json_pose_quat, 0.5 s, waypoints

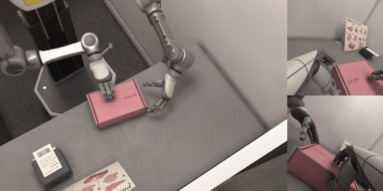R 463 15 925, 50 -14 -86, 83 -22 51, 59, tips 12 13 134, 24 88 135, 7 88 135, -11 89 131. L 586 135 937, -40 -67 -63, -90 40 16, 104, tips 9 10 133, 25 -112 135, 6 -112 136, -12 -113 132. Base. Camera 958 -236 2170, -29 27 -92, 59 80 5
{"right": {"position": [0.463, 0.015, 0.925], "rotation": [0.213, 0.765, 0.586, 0.160], "gripper": 0.059, "thumb": [0.012, 0.013, 0.134], "index": [0.024, 0.088, 0.135], "middle": [0.007, 0.088, 0.135], "ring": [-0.011, 0.089, 0.131]}, "left": {"position": [0.586, 0.135, 0.937], "rotation": [0.394, 0.521, -0.737, 0.173], "gripper": 0.104, "thumb": [0.009, 0.010, 0.133], "index": [0.025, -0.112, 0.135], "middle": [0.006, -0.112, 0.136], "ring": [-0.012, -0.113, 0.132]}, "base": [0.000, 0.000, 0.000]}

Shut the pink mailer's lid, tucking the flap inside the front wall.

{"right": {"position": [0.468, 0.015, 0.929], "rotation": [0.213, 0.765, 0.586, 0.161], "gripper": 0.058, "thumb": [0.012, 0.014, 0.135], "middle": [0.007, 0.087, 0.135], "ring": [-0.011, 0.089, 0.132]}, "left": {"position": [0.586, 0.135, 0.936], "index": [0.025, -0.113, 0.135], "middle": [0.006, -0.112, 0.135]}}
